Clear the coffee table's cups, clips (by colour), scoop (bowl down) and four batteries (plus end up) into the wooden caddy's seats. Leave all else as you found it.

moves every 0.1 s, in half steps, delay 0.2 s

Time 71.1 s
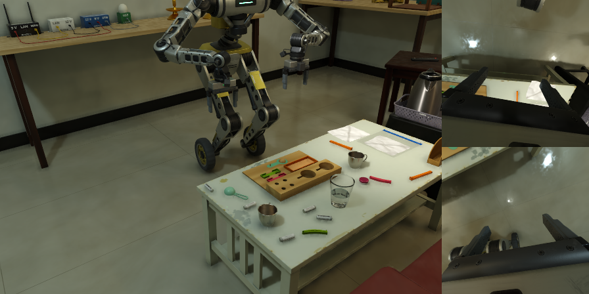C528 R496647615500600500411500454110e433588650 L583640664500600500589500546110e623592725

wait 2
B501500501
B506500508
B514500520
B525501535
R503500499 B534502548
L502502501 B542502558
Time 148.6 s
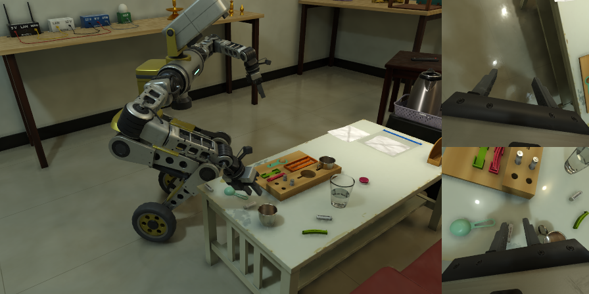C528 R522683506548584525576474441032e434601484 L546655679534594494504492400074e483602740

R478506489519530517500
R491502495507514507500
hold
hold
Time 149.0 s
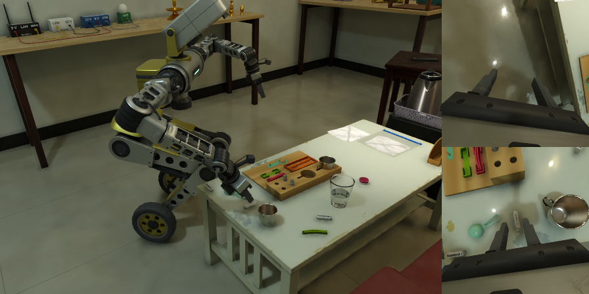C528 R516685502542586528556500417032e434596485 L546655679534594494504492400074e483602740

hold
R500500500
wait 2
R500518500500500502500
R500536498
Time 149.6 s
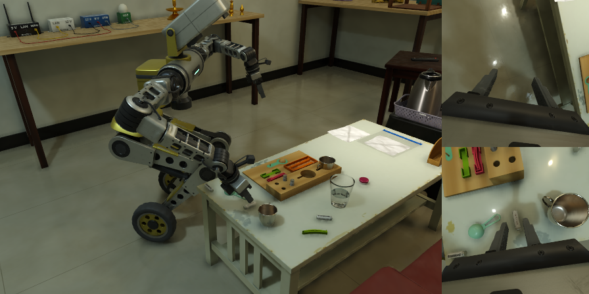C528 R516685503542586528556499417032e434596485 L546655679534594494504492400074e483602740

R500544498
R500538500
R498524500
R498510500
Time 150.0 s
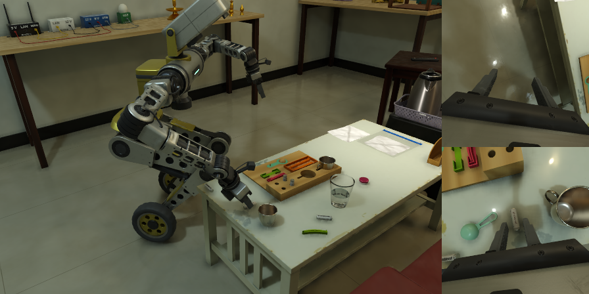C528 R516692502541587528556500417032e434602484 L546655679534594494504492400074e483602740

hold
R500500500500500500476
hold
hold
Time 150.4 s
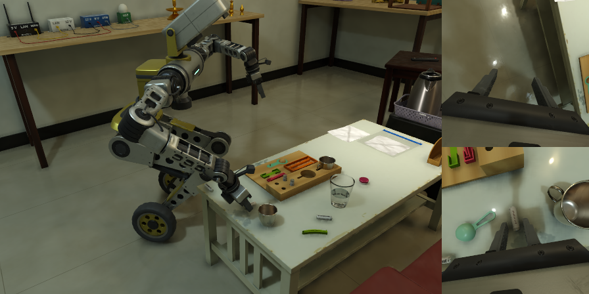C528 R516694502541587528556500417032e435604484 L546655679534594494504492400074e483602740

hold
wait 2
R502480502498496498500
R507458503493490493500
R522444509477472482500
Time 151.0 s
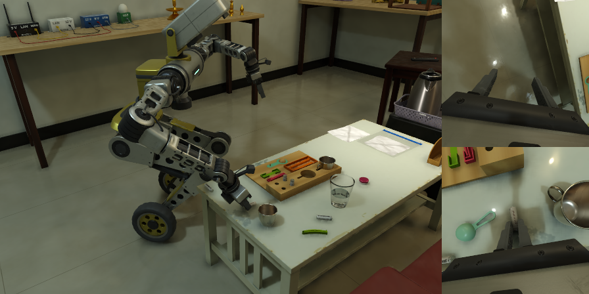C528 R516694502541587528556500417013e435604484 L546655679534594494504492400074e483602740

R535444515458452468500
R542452519447440462500
R544464523441438463500
R544474523438438466500
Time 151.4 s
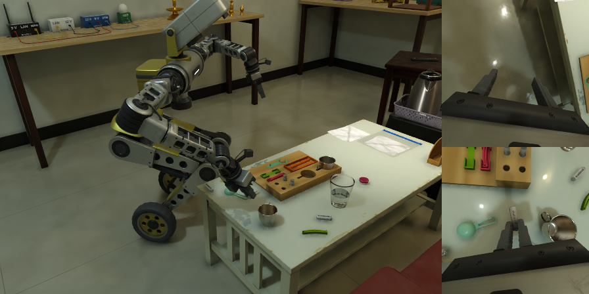C528 R520684504547585522570479431013e434597484 L546655679534594494504492400074e483602740

R544480521434440466500
R546482519430442471500
R546486519427446474500
R544488519425448476500
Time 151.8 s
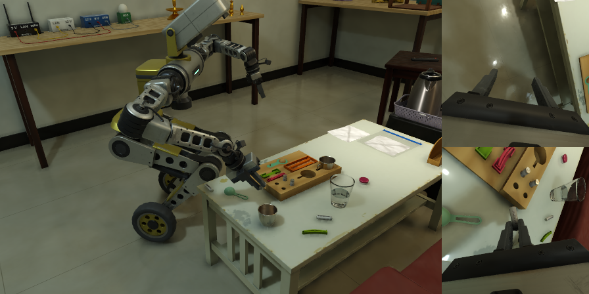C528 R530677509563577508578437494013e435601484 L546655679534594494504492400074e483602740

R544490519424448480500
R544492519420452485500
R542496521417454487500
R542498521417458489500
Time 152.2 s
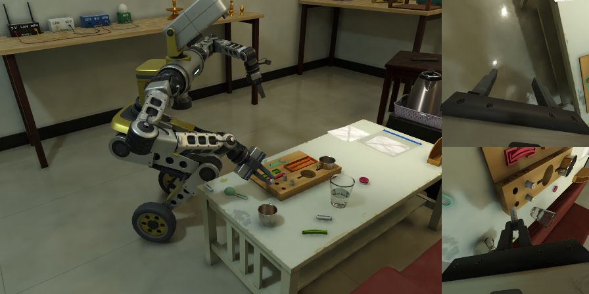C528 R540675514574567494558441557013e437615485 L546655679534594494504492400074e483602740

R542502519420462493500
R533506515432470495500
R522510511451480498500
R511508506473490498500
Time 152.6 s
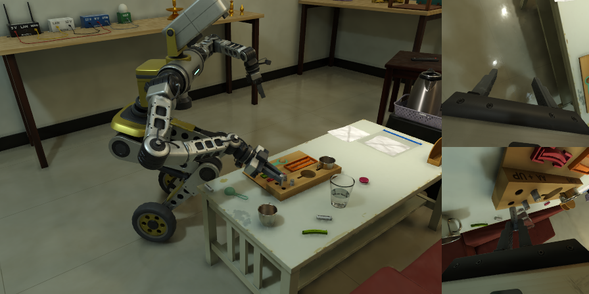C528 R548675518582554481532484593013e443630489 L546655679534594494504492400074e483602740

hold
hold
hold
hold
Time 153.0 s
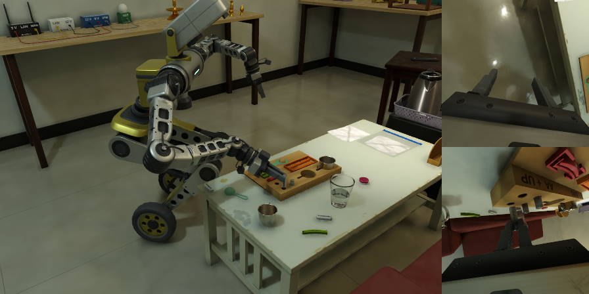C528 R550676519584550477526500597013e446635491 L546655679534594494504492400074e483602740

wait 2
R498510498498500500500
R498520498496500501500
R498528500
R498528500
R498526500
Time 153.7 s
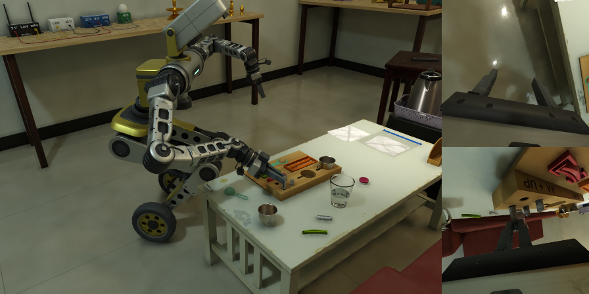C528 R550678519584550477526502597013e446636491 L546655679534594494504492400074e483602740

R500522500
R500514500
hold
hold
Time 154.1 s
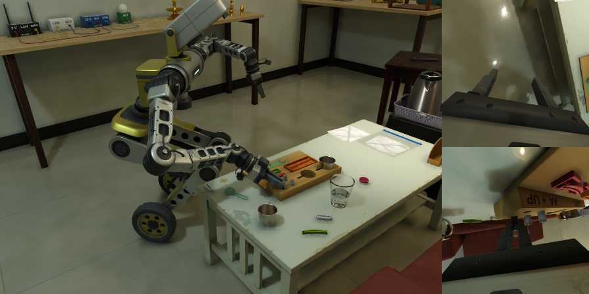C528 R550684519584550477526502597013e446638493 L546655679534594494504492400074e483602740

hold
R500500500500500500510
R500500500500500500508
hold
hold
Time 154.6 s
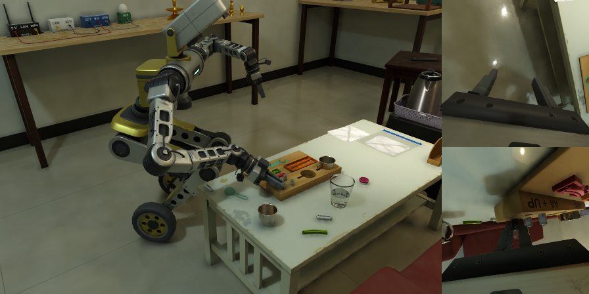C528 R550685519584550477526502597013e446639493 L546655679534594494504492400074e483602740

R500488500
R500468500
R488458502509500507500
R464466506528500520500
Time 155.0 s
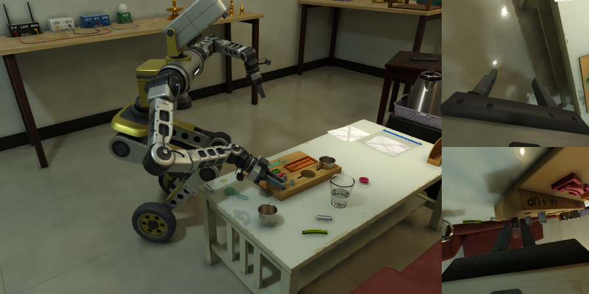C528 R550683519583550477526502597021e446638493 L546655679534594494504492400074e483602740

R441482510544500531500
R426498516556502542500
R418510518558504547511
R416514518555506550500
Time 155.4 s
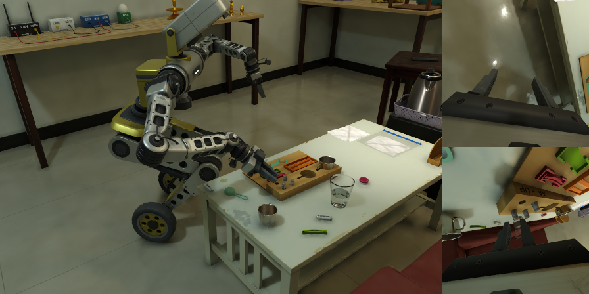C528 R543677520576563487527488596021e443626487 L546655679534594494504492400074e483602740

R414516516551510552500
R412516517550512557500
R412516517549512561500
R410514517545512564500
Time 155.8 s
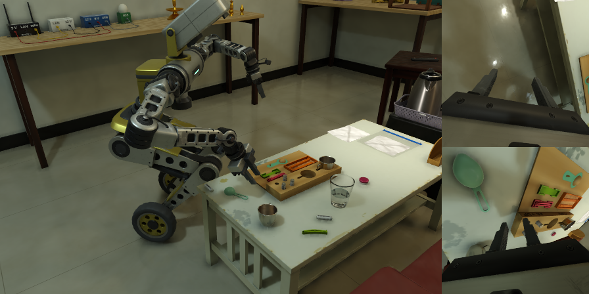C528 R523680524546587517543462582032e437610484 L546655679534594494504492400074e483602740

R410512517539512564500
R408512517533512567500
R409512515530512570500
R409510513526510573500
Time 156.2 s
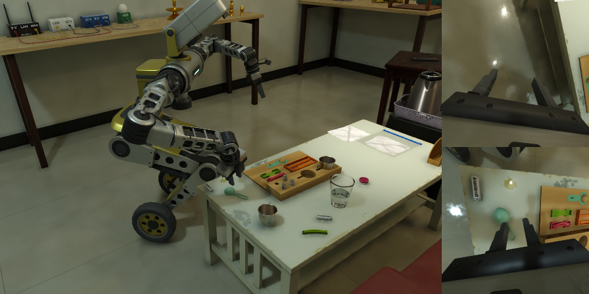C528 R504682527507590542568465565032e436606484 L546655679534594494504492400074e483602740

R419506511519508568500
R437504508513504553500
R458504505508502535500
R480502501
